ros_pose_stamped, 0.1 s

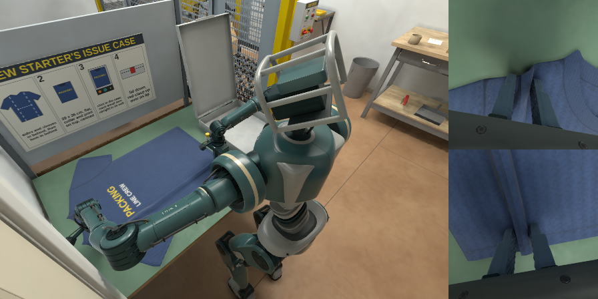R 413 11 14, 1 0 -100, 99 14 0, 20. L 324 626 15, -2 14 -99, 99 12 0, 20. Base. Camera -257 502 907, 56 -44 -70, -61 -79 2
right_pose: {position: {x: 0.4126, y: 0.0115, z: 0.0144}, orientation: {x: 0.656, y: 0.755, z: 0.002, w: 0.002}}
right_gripper: {position: 0.0203}
left_pose: {position: {x: 0.3238, y: 0.6262, z: 0.0153}, orientation: {x: -0.660, y: -0.748, z: -0.046, w: 0.051}}
left_gripper: {position: 0.0204}
base: {forward: 0.0000, left: 0.0000, turn_left: 0.000}

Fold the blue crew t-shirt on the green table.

right_pose: {position: {x: 0.4123, y: 0.0107, z: 0.0104}, orientation: {x: 0.656, y: 0.755, z: -0.001, w: 0.003}}
right_gripper: {position: 0.0201}
left_pose: {position: {x: 0.3234, y: 0.6253, z: 0.0123}, orientation: {x: -0.661, y: -0.747, z: -0.045, w: 0.053}}
left_gripper: {position: 0.0202}
base: {forward: -0.0001, left: 0.0000, turn_left: 0.000}
